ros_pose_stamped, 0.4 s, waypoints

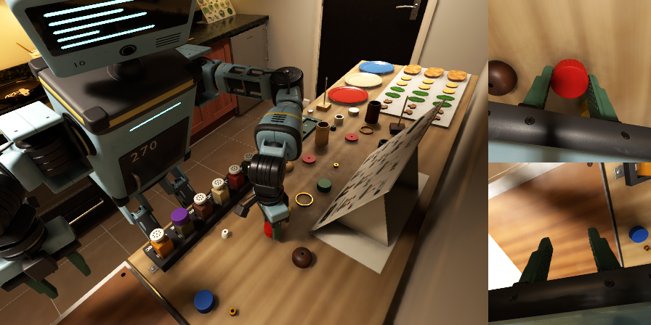R 341 -375 1037, 0 1 -100, 16 99 1, 48. L 515 28 876, 2 -1 -100, -87 49 -2, 44. Base. Camera 780 -323 1479, -53 56 -64, 77 62 -10
right_pose: {position: {x: 0.3407, y: -0.3754, z: 1.0372}, orientation: {x: 0.079, y: 0.997, z: 0.004, w: 0.001}}
right_gripper: {position: 0.0483}
left_pose: {position: {x: 0.5152, y: 0.0285, z: 0.8756}, orientation: {x: -0.504, y: 0.864, z: -0.007, w: 0.006}}
left_gripper: {position: 0.0435}
base: {forward: 0.0000, left: 0.0000, turn_left: 0.000}

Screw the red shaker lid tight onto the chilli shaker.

right_pose: {position: {x: 0.3406, y: -0.3752, z: 1.0374}, orientation: {x: 0.079, y: 0.997, z: 0.004, w: 0.001}}
left_pose: {position: {x: 0.4765, y: 0.0148, z: 0.9270}, orientation: {x: -0.736, y: 0.677, z: -0.004, w: 0.001}}
left_gripper: {position: 0.0349}
